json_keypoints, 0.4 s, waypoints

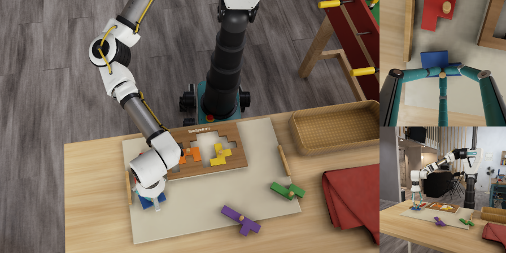R 636 -298 47, 0 -1 -100, 17 99 -1, 8, tips 0 -10 198, 8 5 199, -9 6 199. Base. Camera 960 -214 1199, -46 3 -89, 1 100 3
{"arm": {"points": [636.2, -297.4, 166.7, 633.5, -312.1, 46.8, 638.2, -284.7, 46.6], "thumb": [0.0, -10.3, 198.3], "index": [7.9, 4.9, 198.9], "middle": [-9.3, 6.4, 198.8]}, "base": [0.0, 0.0, 0.000]}

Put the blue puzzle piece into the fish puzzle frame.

{"arm": {"points": [614.1, -273.1, 211.4, 606.9, -289.0, 91.5, 620.5, -258.5, 91.3], "thumb": [0.0, 6.7, 191.7], "index": [-14.7, -8.2, 188.2], "middle": [13.1, -8.0, 187.4]}, "base": [0.1, 0.2, 0.000]}
